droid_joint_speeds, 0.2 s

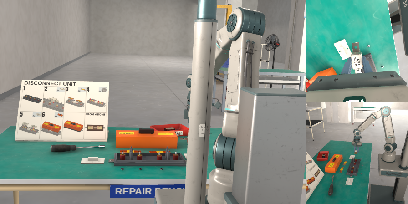R joints 33 12 42 124 -11 47 -56, 436 34 950, 0 0 -100, -95 32 0, 29. Torso joints 469. Base. Camera -860 358 1339, 98 -12 -18, -11 -99 4

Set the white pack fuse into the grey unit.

[-0.50, 0.15, 0.16, -0.13, -0.13, 0.06, 0.32, 1.00, 0.000, 0.000, 0.000, 0.00]
